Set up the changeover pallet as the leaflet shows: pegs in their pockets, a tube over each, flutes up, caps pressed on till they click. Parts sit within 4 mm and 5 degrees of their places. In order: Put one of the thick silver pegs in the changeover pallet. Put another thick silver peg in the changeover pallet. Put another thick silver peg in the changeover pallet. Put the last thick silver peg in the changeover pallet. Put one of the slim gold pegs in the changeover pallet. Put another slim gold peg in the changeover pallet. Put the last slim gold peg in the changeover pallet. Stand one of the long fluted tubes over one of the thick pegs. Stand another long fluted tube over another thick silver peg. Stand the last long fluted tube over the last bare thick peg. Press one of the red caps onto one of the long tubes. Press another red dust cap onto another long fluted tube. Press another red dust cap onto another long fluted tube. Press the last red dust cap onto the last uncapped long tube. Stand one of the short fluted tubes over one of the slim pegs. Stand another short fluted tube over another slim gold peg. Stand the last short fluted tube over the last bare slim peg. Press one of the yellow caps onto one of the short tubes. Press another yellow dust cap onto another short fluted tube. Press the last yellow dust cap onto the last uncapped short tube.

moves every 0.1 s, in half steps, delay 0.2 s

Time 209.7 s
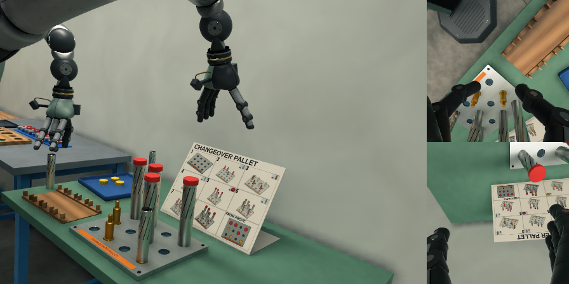C510 R511525481523594526425500567126t500425645i523574647m500574647r477574647e470457392 L387564521500600497503503600045t500532644i523401632m500470646r477398630e343463572

Li500498498
Li500499499
hold
Li500498498
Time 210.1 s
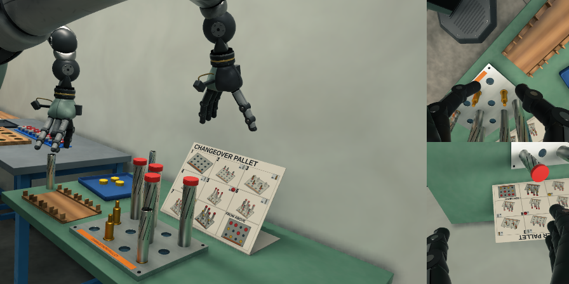C510 R512525481523594526425500566126t500425645i523574647m500574647r477574647e470457392 L387564521499600498503503600045t500532644i523398630m500470646r477398630e343462572

hold
hold
L491500511
L480504527
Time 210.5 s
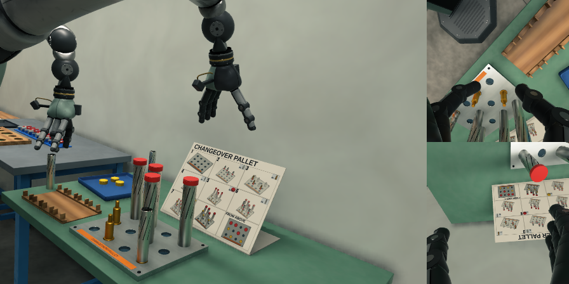C510 R512525481523594526425500567126t500425645i523574647m500574647r477574647e470457392 L387564521499600498503502600045t500532644i523399631m500470646r477398630e343462572

L469508550
L461512571
L453512583502500500500
L450514587e417508523
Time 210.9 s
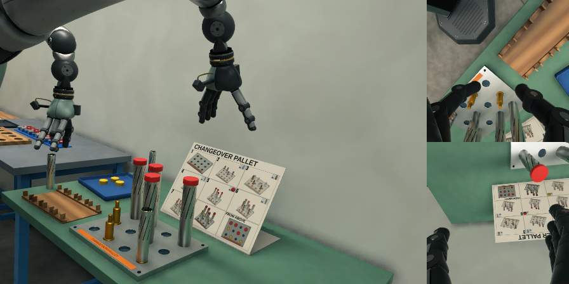C510 R512525481523594526425500566126t500425645i523574647m500574647r477574647e470457392 L383566529500600497503503600045t500532644i523399631m500470646r477398630e333464577

L450514589
L450514589
L450514589
L450514589502498500500
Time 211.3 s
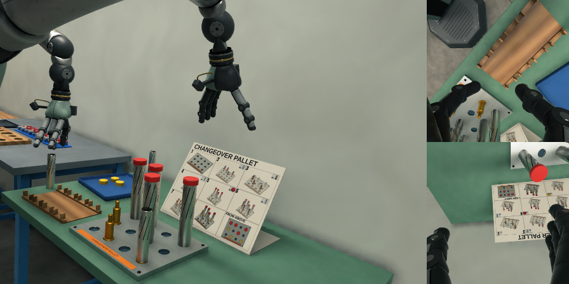C510 R512525481523594526425500566126t500425645i523574647m500574647r477574647e470457392 L373569548500600498503502600045t500532644i523399631m500470646r477398630e313467582

L448514592e430514501
L450514587502500502500m500499500e442508498
L452514587e448512497
L451514585e454512495
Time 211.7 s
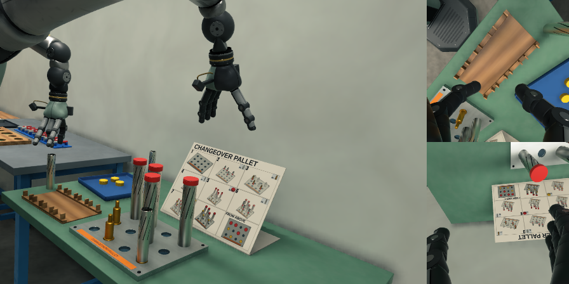C510 R512525481523594526425500566126t500425645i523574647m500574647r477574647e470457392 L363572568500600498503502600045t500532644i523399631m500470646r477398630e296470583

L451514585504500500500
L452514589
L455518583
L459526573e484530501
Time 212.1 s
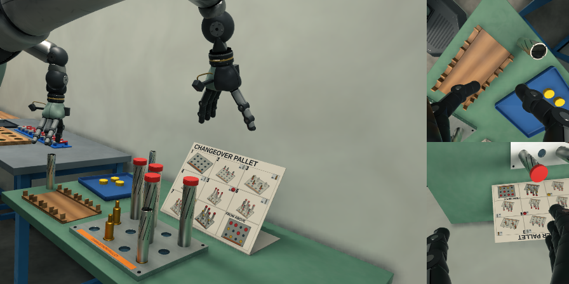C510 R512525481523594526425500566126t500425645i523574647m500574647r477574647e470458392 L353576588500600499503501600046t500532644i523399631m500469646r477398630e286474582

L469532550
L483536523
L494524506
L500508500
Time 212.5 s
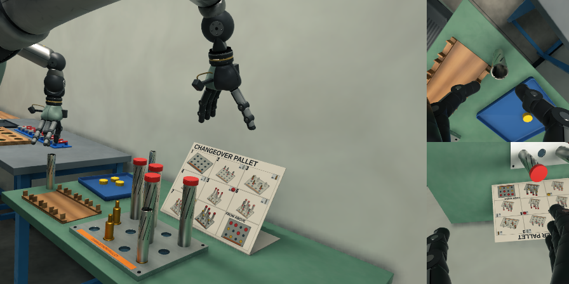C510 R511525481523594526425500566126t500425645i523574647m500574647r477574647e470457392 L345582602500600499503501600046t500532644i523399631m500469646r477398630e283479582

hold
hold
hold
hold
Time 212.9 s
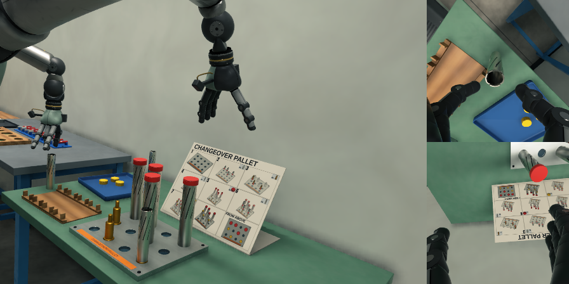C510 R512525481523594526425500567126t500425645i523574647m500574647r477574647e470457392 L345585602500600500503500600046t500532644i523399631m500469646r477398630e283479582

hold
L500498496
R498498498
hold
hold
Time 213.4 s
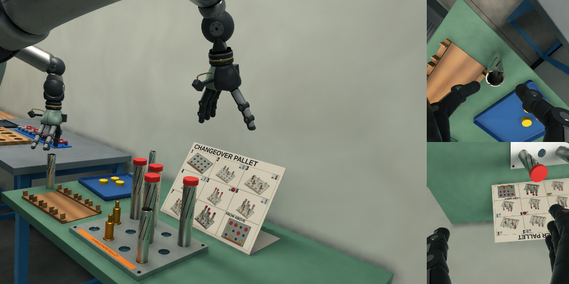C510 R512525481523594526425500567126t500425645i523574647m500574647r477574647e470457392 L346585602500600500503500600046t500532644i523399631m500469646r477398630e283479582

L498512496500498500500
L500526494
L500536494e514528505
L500538496e514530505
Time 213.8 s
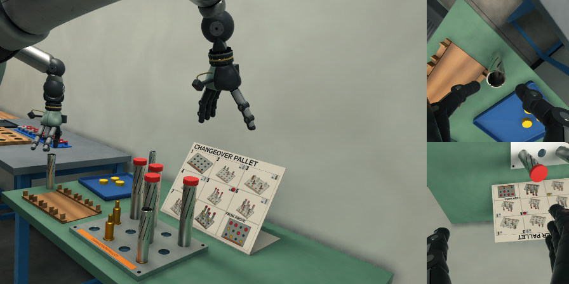C510 R511525481523594526425500567126t500425645i523574647m500574647r477574647e470457392 L346588602500600500502500600046t500532644i523399631m500469646r477398630e284481582

L498534498e512524503
L498526498500500500500t500499500i500498498m500501500
L498514496t500496500m500505500
Lt500492500m500508500
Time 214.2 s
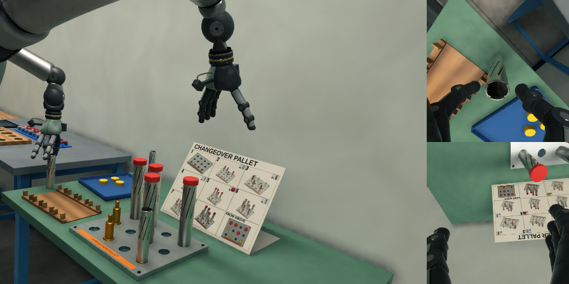C510 R511526481523594526425500567126t500425645i523574647m500574647r477574647e470458392 L346595602500600500502500600046t500532644i523399631m500469646r477398630e286486583

L498500498t500490500m500511500
Lt500489500m500511500
Lt500497500i500498498m500505499
Lt500487496i500500499m500521492r500502502
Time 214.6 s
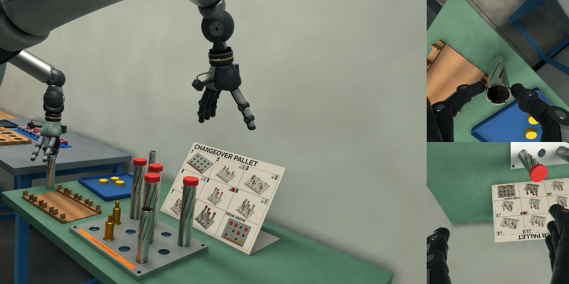C510 R511525481523594526425500567126t500425645i523574647m500574647r477574647e470457392 L346596601500600500502500600029t500524645i523400632m500478647r477398630e286486583

Lt500477490i500503502m500536481r500505504
Lt500472487i500505504m500541476r500508506
L500494498i500505504m500539477r500507505
L502476496t500471486i500503502m500541476r500506505
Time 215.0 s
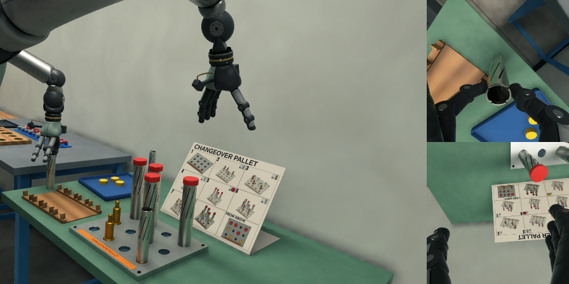C510 R512525481523594526425500567126t500425645i523574647m500574647r477574647e470457392 L346596601500600500502500600025t500523644i523406636m500480646r477403634e286486583

L507456491i500502502r500507504
L526444474i500502501r500507504
L549440457t500472487i500502501r500506504
L565442446r500507504
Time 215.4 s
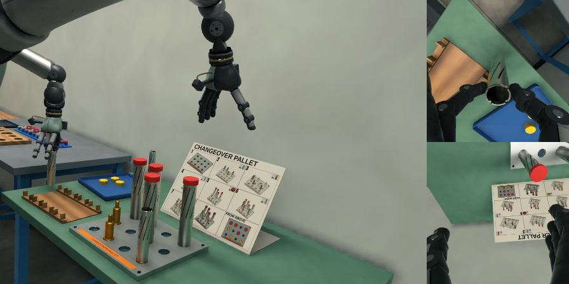C510 R511525481523594526425500567126t500425645i523574647m500574647r477574647e470457392 L348588599500600500502500600025t500522644i523410639m500480646r477412640e286483583

L572446439e561472508
L576450435e569472508
L574452435r500504502e572472503
L576452433500500498500e580462497
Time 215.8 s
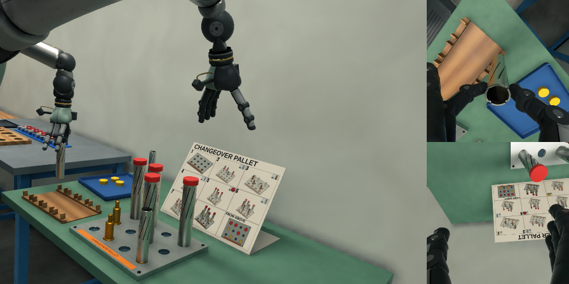C510 R512525481523594526425500567126t500425645i523574647m500574647r477574647e470457392 L364577587499600500502500600025t500522644i523416643m500480646r477418643e297478584

L576454435e580456493
L578458433e587464488
L580466431e591472484
L578476431e595466476
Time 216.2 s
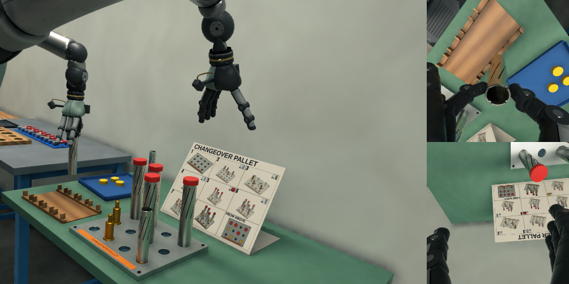C510 R512525481523594526425500567126t500425645i523574647m500574647r477574647e470457392 L381568572500600500502500600025t500522644i523416643m500480646r477421645e314469583

L580480431e596470470
L580486431e594488468
L581492429e592500466
L578496431e590504462
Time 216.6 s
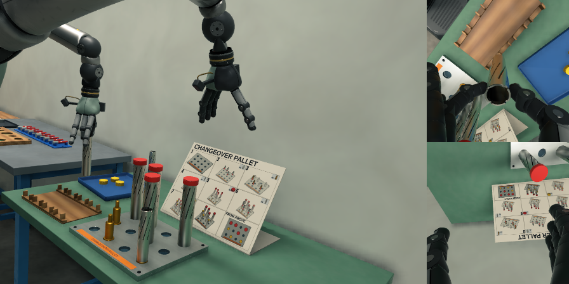C510 R512525481523594526425500567126t500425645i523574647m500574647r477574647e470457392 L399564557499600500502500600025t500522644i523416643m500480646r477421645e335464576

L579498429e589508456
L580498431e585508450
L580498431e583510444
L576500433e578512441
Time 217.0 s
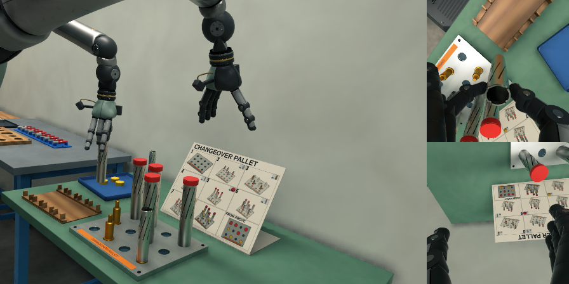C510 R512525481523594526425500567126t500425645i523574647m500574647r477574647e470457392 L417564541499600500502500600025t500522644i523416643m500480646r477421645e354465566

L566504440e568514441
L541516459e546520461
L517526481e525520480
L502518498
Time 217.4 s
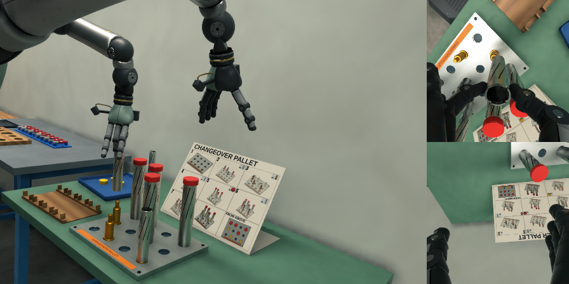C510 R512525480523594526425500567126t500425645i523574647m500574647r477574647e470457392 L432566528499600500502500600025t500522644i523416643m500480646r477421645e369468555

L496504500
L496498500500500498500
hold
L496500498
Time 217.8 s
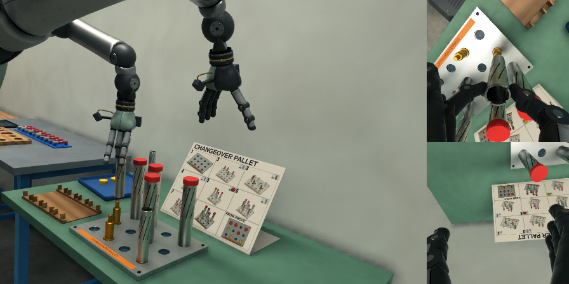C510 R512525481523594526425500566126t500425645i523574647m500574647r477574647e470457392 L433569528499600500502500600025t500522644i523416643m500480646r477421645e370469554

L494512498
L492524501498500502500
L494530500
L496532500
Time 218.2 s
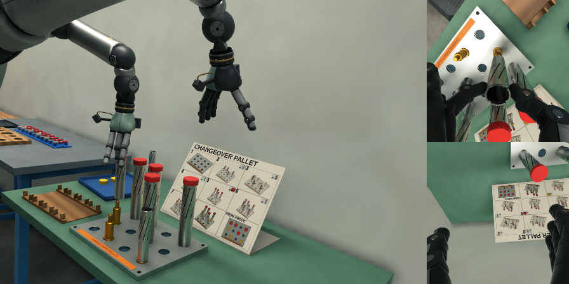C510 R512525481523594526425500567126t500425645i523574647m500574647r477574647e470457392 L432572528499600499502501600025t500522644i523416643m500480646r477421645e370471555

L496528498
L496520498
L496520500
L496522500
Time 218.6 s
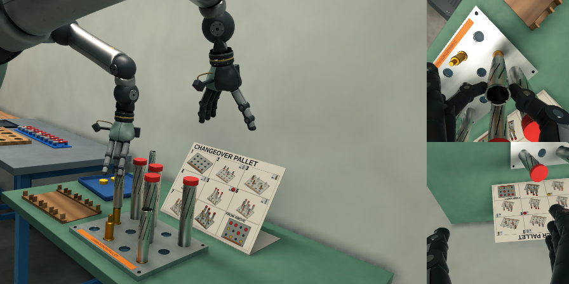C510 R512525481523594526425500567126t500425645i523574647m500574647r477574647e470457392 L432578528498600499502501600025t500522644i523416643m500480646r477421645e371476554

L496528500
L498532498
L498534498
L496530500
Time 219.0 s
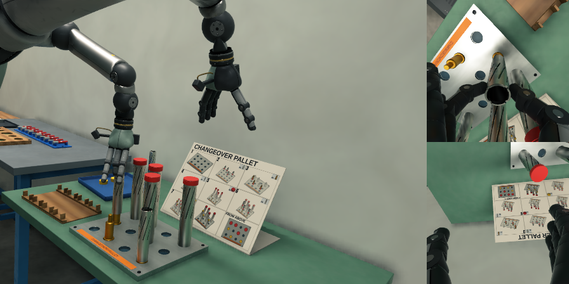C510 R512525481523594526425500567126t500425645i523574647m500574647r477574647e470457392 L432585528498600499502501600025t500522644i523416643m500480646r477421645e372480554

L496524500
L498516500
L496508498
hold
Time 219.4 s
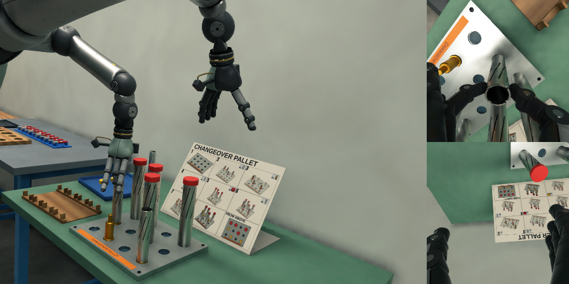C510 R512525481523594526425500567126t500425645i523574647m500574647r477574647e470457392 L432591528498600499502501600025t500522644i523416643m500480646r477421645e373484553

L496500500
hold
Lt500478491i500496498m500533484r500501500
Lt500492498i500499499m500512497
Lt500501500i500501500m500500501r500499500
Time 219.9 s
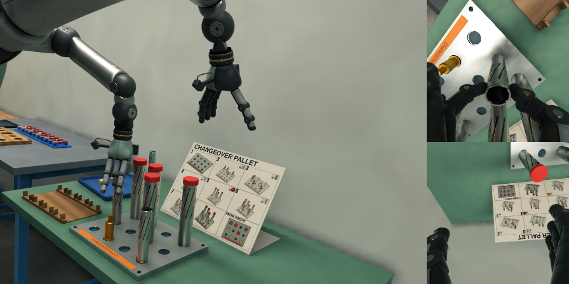C510 R512525481523594526425500567126t500425645i523574647m500574647r477574647e470457392 L432591528498600499502501600025t500522644i523416643m500480646r477421645e373484554

Li500501501m500499500r500499500
Lt500501500
Lm500500499
L496494500t500503500i500498499m500497500r500496498
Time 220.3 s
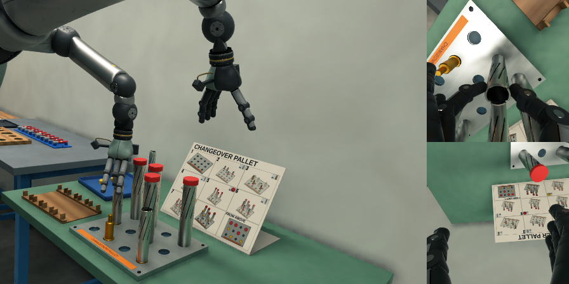C510 R512525481523594526425500567126t500425645i523574647m500574647r477574647e470457392 L432591528498600499502501600029t500524644i523415643m500477647r477420645e373484554

L496480498t500508500i500492495m500492500r500490494
L498462498t500510500i500488491m500492500r500484490
L498446498t500506500i500492494m500495500r500484489
L496432500t500502500i500489491r500488491e496458498
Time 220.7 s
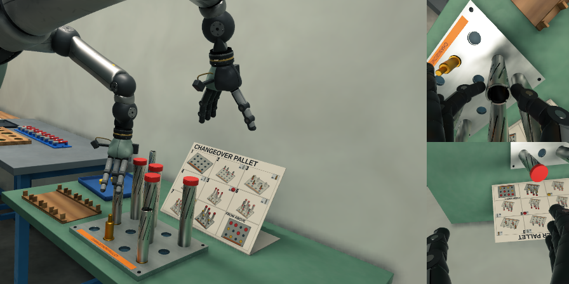C510 R512525481523594526425500566126t500425645i523574647m500574647r477574647e470457392 L432589528498600499502501600038t500529644i523411640m500473646r477415642e373482554

L496420500498500502500i500490491r500492494e494448496
L498412500r500495496e492444495
L496416500
L496426500500500500500i500494495e491450491
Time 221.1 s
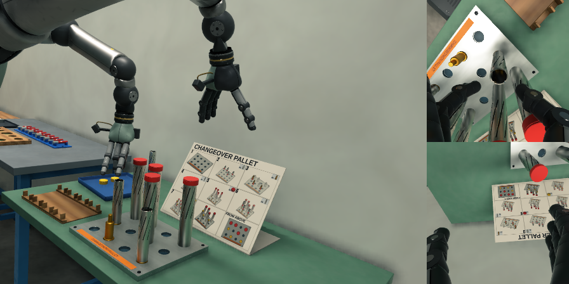C510 R512525481523594526425500567126t500425645i523574647m500574647r477574647e470457392 L432573528498600498502502600045t500533644i523404635m500470646r477399631e370471554

L496446500r500499499e495456486
L498464498i500497497r500498498e499468486
L498482500i500498498
hold
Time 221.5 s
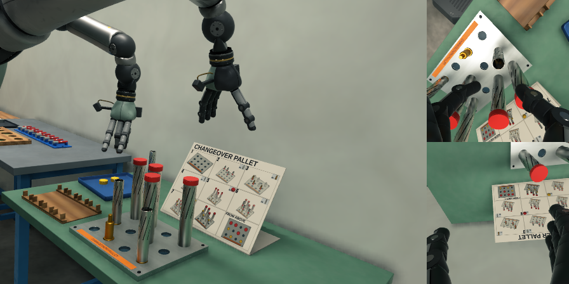C510 R512525481523594526425500567126t500425645i523574647m500574647r477574647e470457392 L432559528498600498502502600045t500532644i523399631m500470646r477399631e368461553

hold
L496500500i500499499
hold
hold
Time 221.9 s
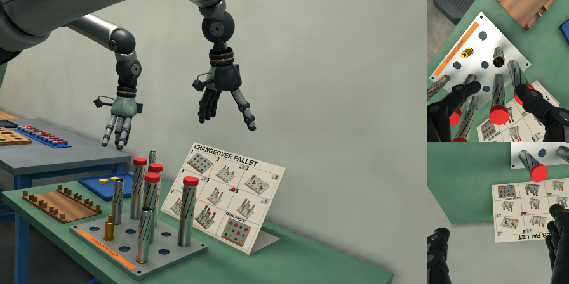C510 R512525481523594526425500567126t500425645i523574647m500574647r477574647e470457392 L432558528498600498502502600045t500532644i523398630m500470646r477399631e368461553

hold
L494498500
hold
hold
hold
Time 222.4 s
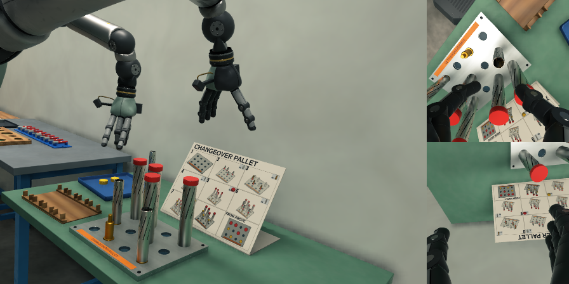C510 R512525481523594526425500567126t500425645i523574647m500574647r477574647e470457392 L432558528498600498502502600045t500532644i523398629m500470646r477399631e368461553

B502501498
B510505492
B520510483
B530514475
B539517469
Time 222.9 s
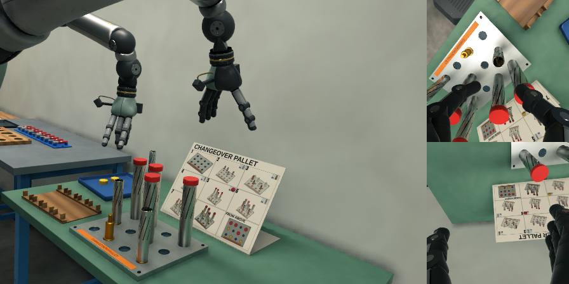C510 R513525480523594526426499568126t500425645i523574647m500574647r477574647e470457394 L434557528498600499504501600045t500532644i523398629m500470646r477399631e372461557

B545520464
B548521462
B548521461
B544520463
